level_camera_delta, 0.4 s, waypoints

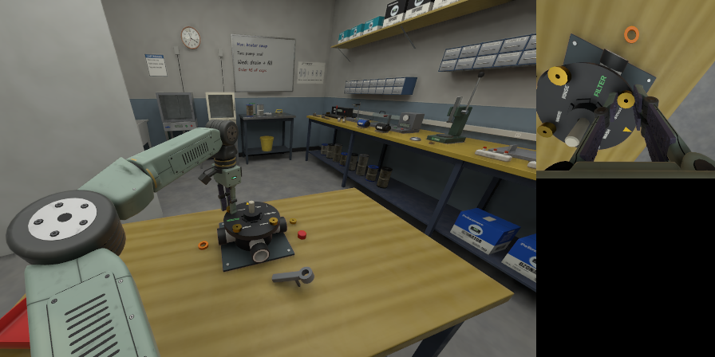R -128 351 529, 0 100 0, -67 0 74, 24. Base. Camera 468, 0 43 90, 100 0 0

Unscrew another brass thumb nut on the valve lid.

R500501500500499500495 B500500500
